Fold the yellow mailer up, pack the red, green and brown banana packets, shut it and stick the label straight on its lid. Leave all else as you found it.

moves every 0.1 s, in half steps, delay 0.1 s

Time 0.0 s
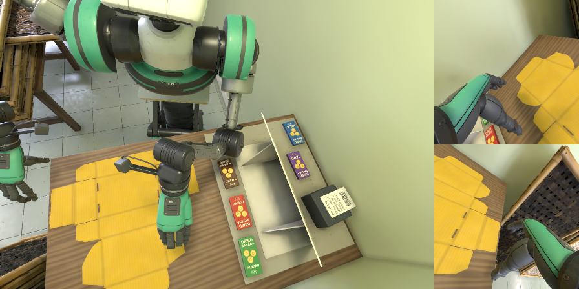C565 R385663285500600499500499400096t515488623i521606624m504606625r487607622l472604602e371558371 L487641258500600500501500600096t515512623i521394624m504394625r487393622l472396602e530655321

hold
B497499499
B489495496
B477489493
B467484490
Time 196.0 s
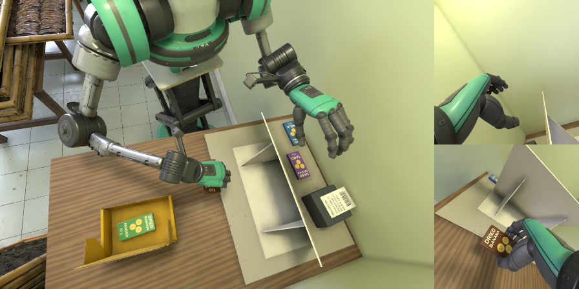C565 R512660290501600500599499517051t515514624i521580625m504581625r487580621l472577609e417638317 L568594293533563430473578557079t515500625i521406625m504406625r487405622l473404607e574644394

R402504473499524502500 L487494495489498494500r500493499
R399504480499528502500e417468552 L485492495489498496500
R400504485499530502500e427478564 L487494495489498496500
R411506482502532501500
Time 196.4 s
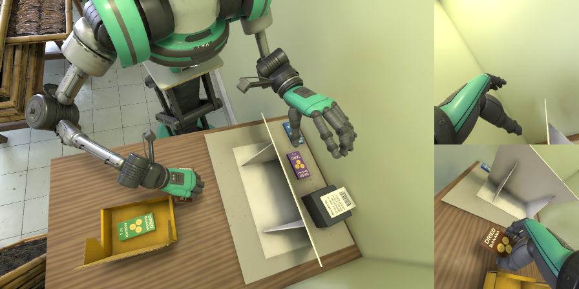C565 R491661284501600500600499499051t515514624i521580625m504581625r487580621l472577609e399631326 L566593292536556425476583550096t515512623i521394624m504394625r487394622l472396602e572646394

R426504477502536501500
R441504474501540503500 L502500501
R450504472501540503500
R455504472499538502500
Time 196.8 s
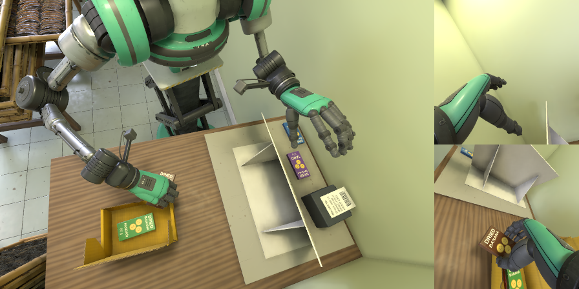C565 R475662279501600500597499474051t515514624i521580625m504581625r487580621l472577609e391631339 L565592291537553424476585548096t515512623i521395624m504394625r487393621l472396602e571646395

R457504472499538502500
R457504472499538502500
R460504469499538502500
R468506464500538500500 L500498500
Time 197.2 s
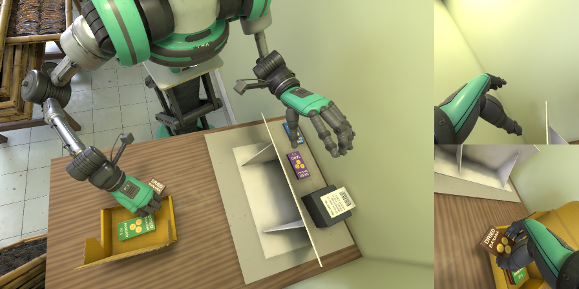C565 R465663273501600500585500448051t515514624i521580625m504581625r487580621l472577609e390633346 L565592291537553424476585548096t515512623i521395624m504394625r487393621l472396602e571646395

R476506458500538500500
R485508452499538502500
R490508450499538502500
R490508450500538500500
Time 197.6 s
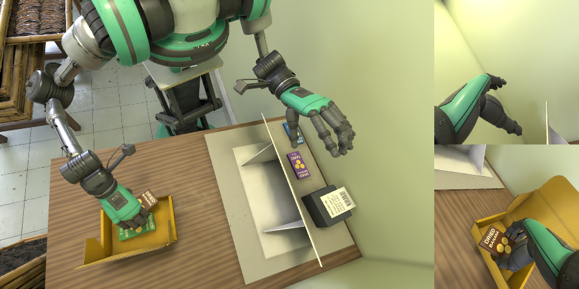C565 R460664265501600500567500426051t515514624i521580625m504581625r487580621l472577609e391635346 L565592291537553424476585548096t515512623i521395624m504394625r487393621l472396602e571646395

R489512452500538500500
R494530462499536502500
R499548472499532502500
R501554484498522499500t499513498i499493499m500497500r501497500
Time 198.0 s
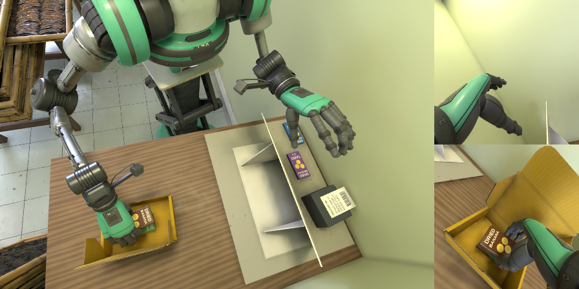C565 R458668255500600500544500410051t515514624i521580625m504581625r487580621l472577609e395637341 L565592291537553424476585548096t515512623i521395624m504394625r487393621l472396602e571646395

R503546492498512499500
R503534499500506500500
R500522500t500510499i500494500m500498500r500498500
R499512502t500503500i500498500m500499500r500499500
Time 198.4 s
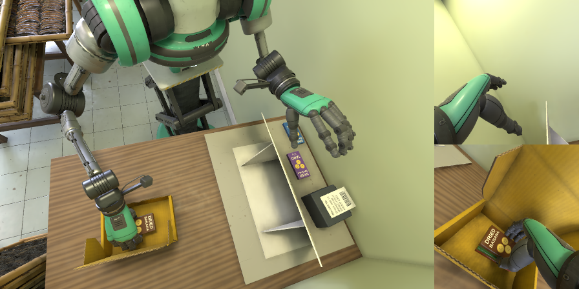C565 R458678252501600500534500406051t515514624i521580625m504581625r488580622l472577609e398641342 L565592291537553424476585548096t515512623i521395624m504394625r487393621l472396602e571646395

Rt500499500i500501500m500501500r500501500l500501500
Ri500502500m500502500r500502500l500502500
Rt500498500i500502500m500502500r500502500l500503500
Rt500498500i500502500m500503500r500503500l500503500
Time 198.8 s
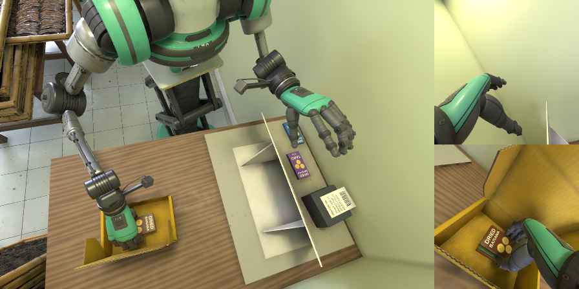C565 R458680252501600500533500406054t515513624i521582625m504582625r488581622l473578609e398641342 L565592291537553424476585548096t515512623i521395624m504394625r487393621l472396602e571646395

Rt500494500i500504500m500505500r500505500l500504500
Rt500495500m500503500l500508500
Rt500497500i500502500
hold
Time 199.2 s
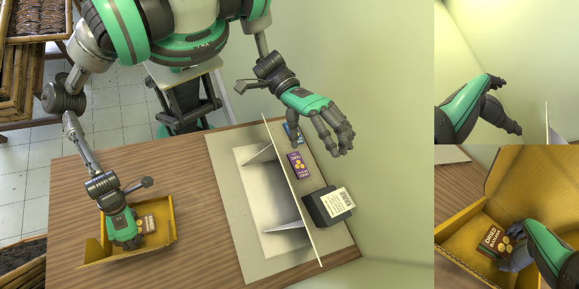C565 R458680252500600500533500406063t515508624i521586625m504586625r488586622l472584610e398641343 L565592291537553424476585548096t515512623i521395624m504394625r487393621l472396602e571646395

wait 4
L499498502
hold
L497498501
hold
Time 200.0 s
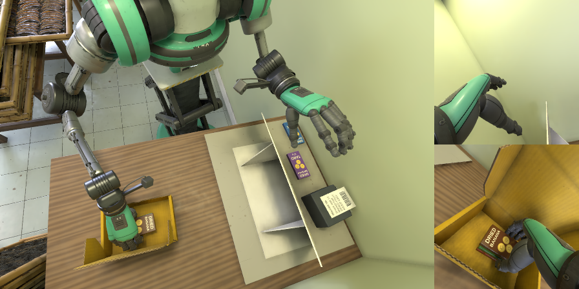C565 R458680252500600500533500406064t515507624i521586625m504586625r488587622l473588609e398641343 L565592292537553424476585548096t515512623i521395624m504394625r487393621l472396602e571646395

hold
R500476500
R499450502t500503500i500497500m500497500r500497500l500498500
R498424506t501504500i500498500m500499500r500495500l500496500
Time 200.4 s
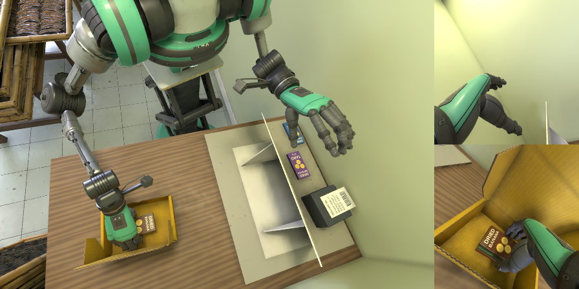C565 R458677252501600500533500406064t515507624i521586625m504586625r488587622l473588609e398641342 L564592292537553424476585548096t515512623i521395624m504394625r487393621l472396602e571646394

R495412515t501514499i500493500m500497500r500495500l500495500
R484424541t500504500i500496500m500496500l500497500
R469450566t500509499i500494500
R454472577501502498500t500496500i501500500
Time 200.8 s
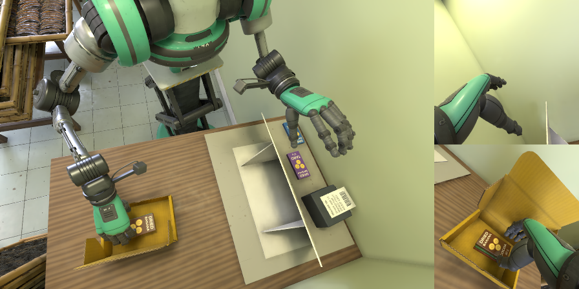C565 R455661258501600500533500406050t515516624i521580625m504582625r488581622l473583610e395638342 L564592291537553424476585548096t515512623i521395624m504394625r487393621l472396602e571646394

R441484568501506496500t500497500
R425496529503512491500i500501500
R412506487506518483500
R405512461507522479500 L501500498
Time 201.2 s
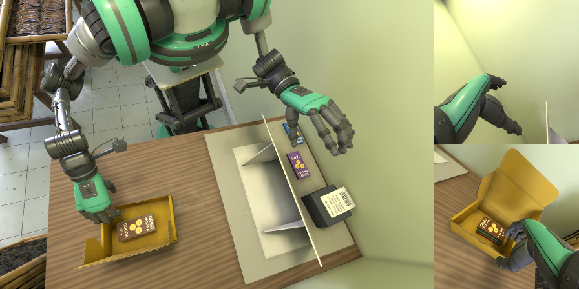C565 R442658268506600500528498404051t515514624i521580625m504581625r488581622l473583610e392640359 L564592292537553424476585548096t515512623i521395624m504394625r487393621l472396602e571646394

R411512457506522481500
R444508472504514489500
R480502491
R497498501499502502500
